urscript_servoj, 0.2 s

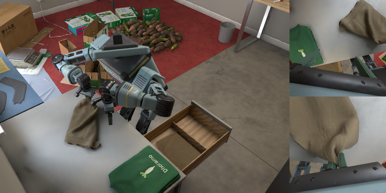R joints 98 40 -87 139 -100 96 -106, 288 -146 244, -9 -5 -99, 41 -91 1, 6. L joints -22 121 71 126 117 -90 37, 374 250 462, 2 -3 -100, -46 -89 2, 110. Torso joints 413. Base. Camera 916 1144 1558, -50 -54 -68, -75 66 2
servoj([1.7074, 0.7030, -1.5261, 2.4313, -1.7530, 1.6813, -1.8428]) # right
rq_move(241) # right
servoj([-0.3877, 2.1187, 1.2469, 2.2051, 2.0431, -1.5750, 0.6506]) # left
rq_move(0) # left
set_torso([0.413])
set_base([0.000, 0.000, 0.0000])

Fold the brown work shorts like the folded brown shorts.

servoj([1.6925, 0.7269, -1.5372, 2.4352, -1.7473, 1.6803, -1.8587]) # right
rq_move(243) # right
servoj([-0.3860, 2.1453, 1.2415, 2.1978, 2.0499, -1.5787, 0.6797]) # left
set_base([0.000, 0.000, -0.0001])
